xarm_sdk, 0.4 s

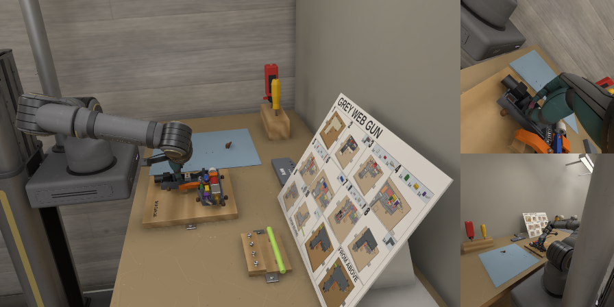R 330 -179 44, 0 21 -98, 0 98 21, 8, tips 12 26 104, 12 55 106, 6 37 54. Base. Camera 399 -1132 535, 7 90 -42, 99 -10 -6
arm.set_servo_cartesian([329.7, -179.3, 43.6, 168.1, -0.1, -179.7])
arm.set_gripper_position(86)
arm.move_thumb(12.1, 25.5, 104.4)
arm.move_index(12.4, 55.4, 105.7)
arm.move_middle(5.8, 37.1, 53.9)
base.move(0.0, 0.0, 0.0)

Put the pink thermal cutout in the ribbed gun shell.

arm.set_servo_cartesian([329.9, -179.7, 42.8, 168.1, -0.1, -179.7])
arm.set_gripper_position(131)
arm.move_thumb(12.4, 22.0, 104.1)
arm.move_index(12.3, 57.8, 106.2)
arm.move_middle(5.7, 37.1, 53.8)
base.move(0.0, -0.1, 0.0)
